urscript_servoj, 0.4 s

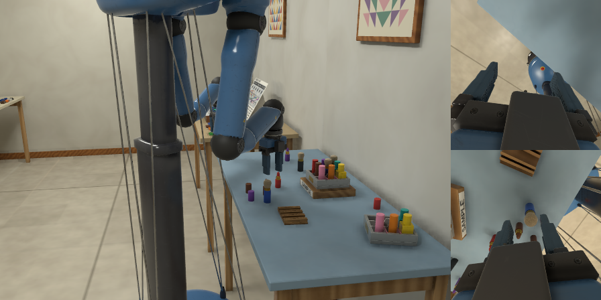R joints -20 -25 131 -1 -106 113, 266 -149 134, 0 -1 -100, -100 4 0, 49. L joints 25 6 108 0 -114 -25, 423 375 163, 0 0 -100, 0 -100 0, 94. Torso joints 786. Base. Camera -768 -1193 625, 59 76 -27, 79 -62 -1
servoj([-0.3571, -0.4286, 2.2805, -0.0139, -1.8554, 1.9673]) # right
rq_move(122) # right
servoj([0.4344, 0.0998, 1.8813, -0.0006, -1.9817, -0.4338]) # left
rq_move(0) # left
set_torso([0.786])
set_base([0.000, 0.000, 0.0000])

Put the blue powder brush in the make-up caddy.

servoj([-0.4634, -0.4321, 2.2215, 0.0038, -1.7910, 2.0659]) # right
set_base([0.000, 0.000, 0.0002])
